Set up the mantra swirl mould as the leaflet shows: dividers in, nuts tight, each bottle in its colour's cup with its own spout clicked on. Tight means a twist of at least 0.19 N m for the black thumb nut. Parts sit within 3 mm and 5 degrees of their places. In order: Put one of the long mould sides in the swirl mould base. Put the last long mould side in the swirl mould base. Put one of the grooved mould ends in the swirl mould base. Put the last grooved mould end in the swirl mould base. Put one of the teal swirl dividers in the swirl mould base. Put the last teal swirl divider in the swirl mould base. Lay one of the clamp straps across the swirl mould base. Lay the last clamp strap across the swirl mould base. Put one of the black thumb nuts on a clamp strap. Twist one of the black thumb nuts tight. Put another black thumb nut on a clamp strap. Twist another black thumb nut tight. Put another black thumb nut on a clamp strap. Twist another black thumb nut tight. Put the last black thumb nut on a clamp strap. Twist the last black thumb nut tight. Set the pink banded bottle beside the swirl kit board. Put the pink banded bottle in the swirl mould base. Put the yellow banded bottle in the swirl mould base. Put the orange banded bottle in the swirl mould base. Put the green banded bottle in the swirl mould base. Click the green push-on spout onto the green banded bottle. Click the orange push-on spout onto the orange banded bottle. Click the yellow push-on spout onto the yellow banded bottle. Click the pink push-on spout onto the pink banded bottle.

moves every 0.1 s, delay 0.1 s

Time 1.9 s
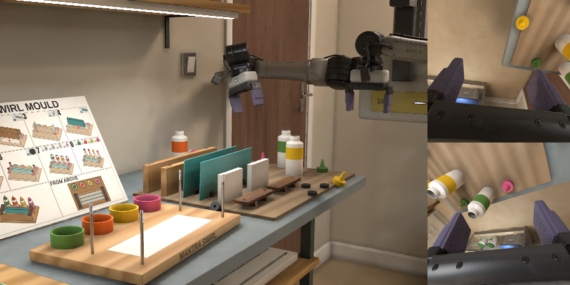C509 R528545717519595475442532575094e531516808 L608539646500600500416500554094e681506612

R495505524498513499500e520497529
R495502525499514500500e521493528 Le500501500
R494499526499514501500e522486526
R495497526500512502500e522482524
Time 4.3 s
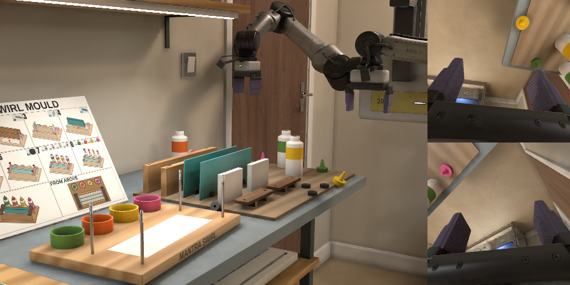C509 R529535754500600500452500588094e565465824 L608539646500600500416500554094e681506612

hold
L503502500500501500500
L506504500500504500500
L506506499500516500500
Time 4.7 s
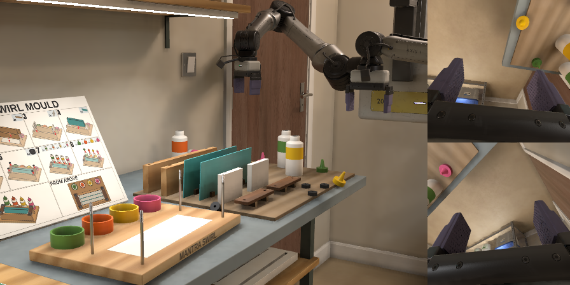C509 R529535754500600500453500588094e565464824 L608539646500600500416500554094e682506612

L505509500500528500500
L505513500500533500500
L506515499500534500500
L506517499500534500500
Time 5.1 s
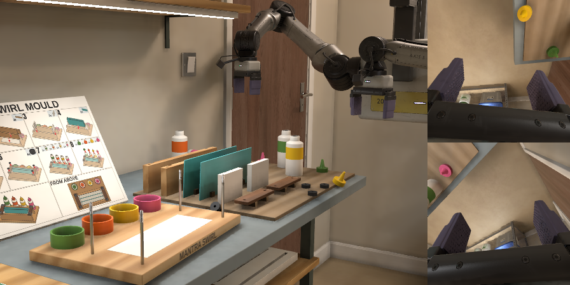C509 R529535754500600500453500588094e565464824 L610543646500600500440500580094e684510611

L507519500500534500500
L507521500500535500500e506511498
L508522499500535500500
L508523499500534500500
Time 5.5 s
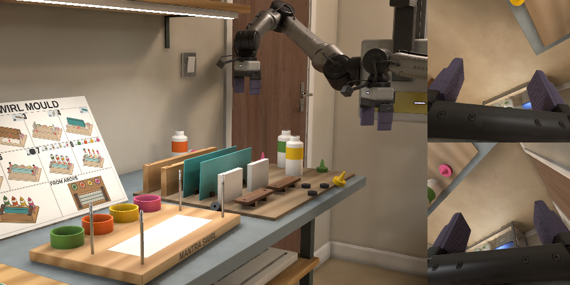C509 R529535754500600500453500588094e565464824 L613550645500600500482500598094e687515610

L508523500500534500500
L507522500500535500500
L507521499500535500500
L507520499500534500500
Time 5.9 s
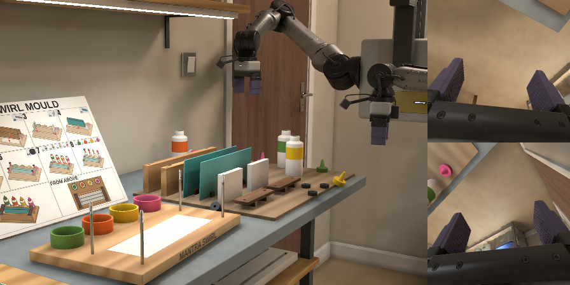C509 R529535754500600500453500588094e564464824 L617562645500600500541500591094e690522609

L507519499500534500500
L507520500500533500500
L506522500500529500500e507508499
L505523500500517500500e504507500
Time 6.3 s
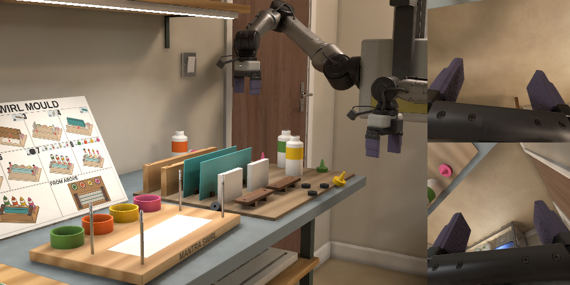C509 R529535754500600500453500588094e565464824 L620571645500600500581500559094e693527609

L504522499500506500500
L502514500
hold
hold
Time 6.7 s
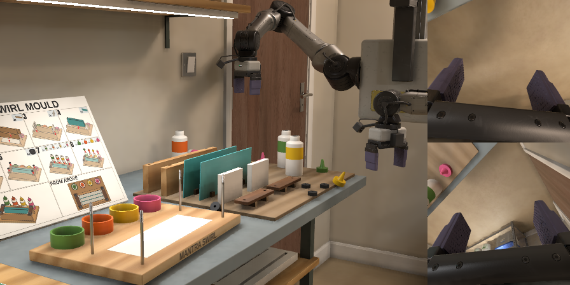C509 R529535754500600500453500588094e565464824 L622579645500600500589500546094e695530609

hold
R500499500 L500498500
R500494500e500494500 L500494500e499494500
R500487500e500487500 L500488500e499487500
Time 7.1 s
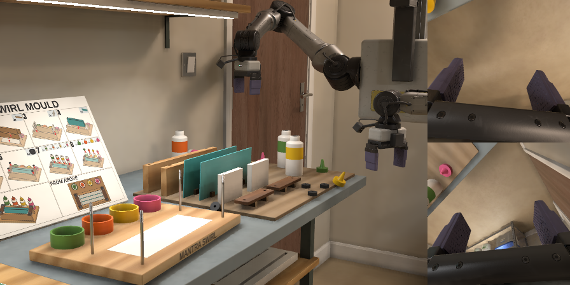C509 R529535754500600500453500588094e565464824 L622579645500600500589500546094e695530609

R500481500e500482501 L499481500e499482500
R500477500e501480501 L500477500e499479500
R500476500e501479500 L500475500e500478500
R500478500e501479500 L500478499e500479500
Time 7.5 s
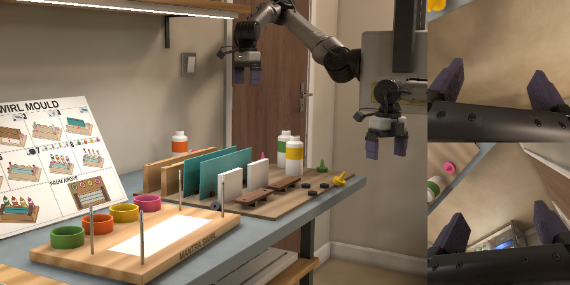C509 R529526754500600500453500588094e565457824 L622570645500600500589500546094e695523609

R500480500e500480500 L500480500e500480500
R500480500e500480500 L500480500e500480500
R500480499e500480500 L500480500e500480500
R500481499e500481500 L500482500e500481500
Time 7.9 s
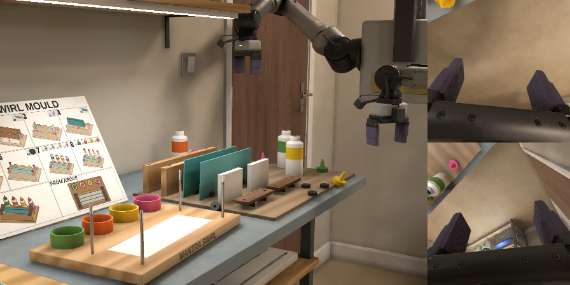C509 R529516754500600500453500588094e565448824 L621560645500600500589500546094e695513609

R500481500e500481500 L500482500e500481500
R500481501e500481501 L500481500e500481500
R500480500e500480500 L500479500e500480500
R500481500e500480500 L500481500e500481500
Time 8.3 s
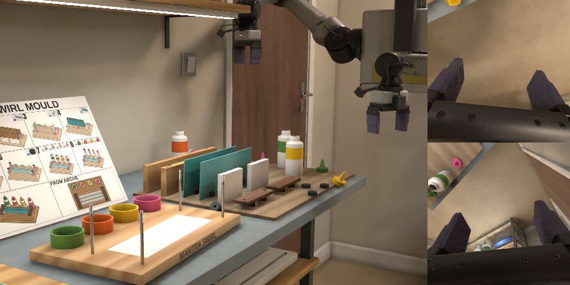C509 R529508754500600500453500588094e565440824 L621552645500600500589500546094e695505609

R500481500e500480500 L500481500e500481500
R500481500e500480500 L500481500e500480500
R500482500e499481500 L500482500e500481500
R500487500e497483500 L500487500e500484501
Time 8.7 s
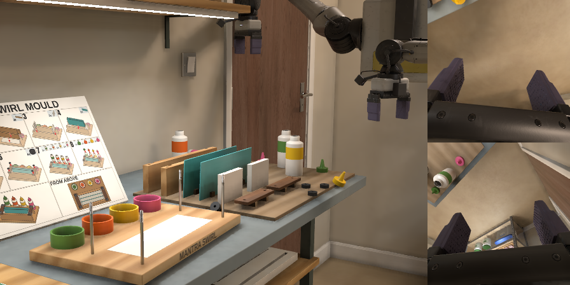C509 R529499754500600500453500588094e565431824 L621543645500600500589500546094e695496609

Re498490500
hold
hold
hold
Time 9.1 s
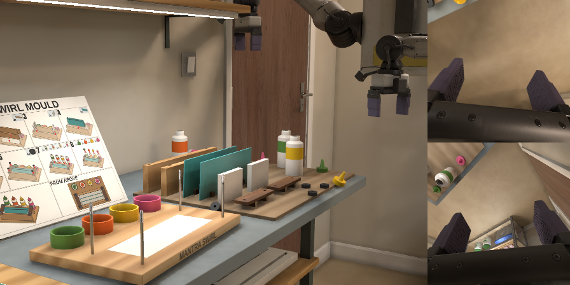C509 R529497754500600500453500588094e564426824 L622541645500600500589500546094e695492609

hold
hold
B502500497
B507500489
B514500480
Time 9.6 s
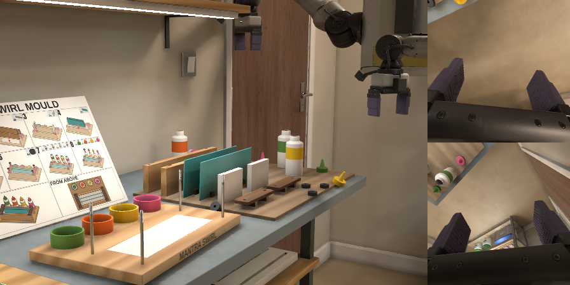C509 R529497755500600500453500588094e565426824 L621541645500600500589500546094e694492609

L499499499 B520500471
B526501462
B532502454
B538503448
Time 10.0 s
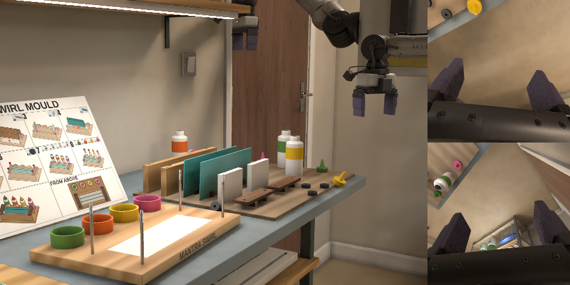C509 R527497759500600500461500592094e568426825 L609541642500600500593500538094e679492600

B543506441
B547508435
B551511429
B554515426
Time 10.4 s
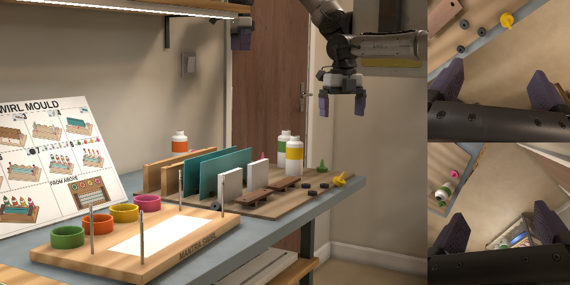C509 R524497767500600500477500597094e576426825 L584541637500600500598500521094e645492584

B556518423
B556522421
B555527420
B553530420
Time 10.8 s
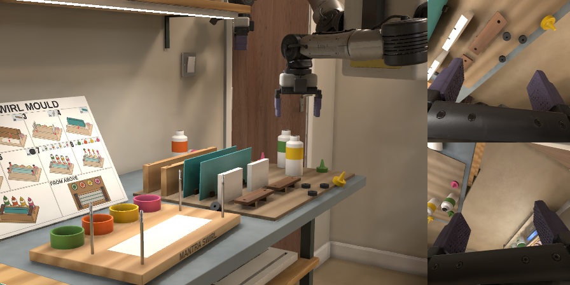C509 R525497775500600500501500600094e590426819 L553541635500600500600500497094e600492568

B551532420
B548534422
B543535426
B538535430
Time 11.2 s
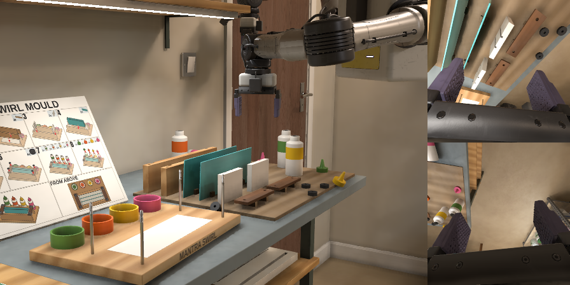C509 R533497778500600500525500597094e607426805 L527541635500600500596500473094e556492559

B532534436
B527532441
B523529447
B518525455
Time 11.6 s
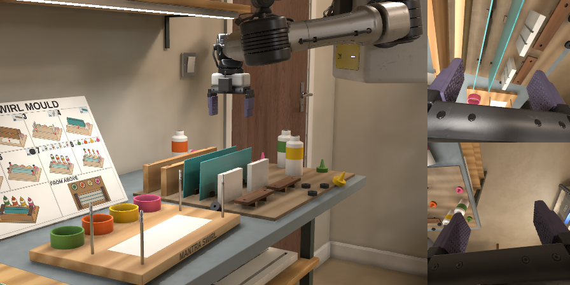C509 R545497776500600500544500590094e622426788 L510541637500600500589500455094e524492557

B514521463
B510516471
B506511480
B503506489
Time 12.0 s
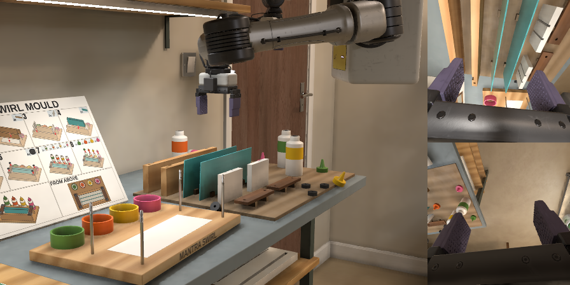C509 R554497774500600500554500584094e632426777 L502541640500600500583500444094e506492559

hold
hold
hold
hold
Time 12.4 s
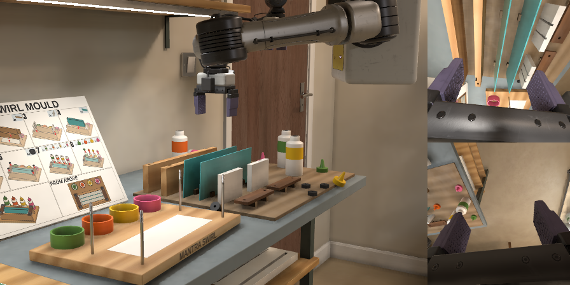C509 R555497774500600500556500583094e633426775 L501541641500600500582500443094e504492559

L500496499500500500460
L499495499500499500460
L486508504500497500460
L473523509500496500500
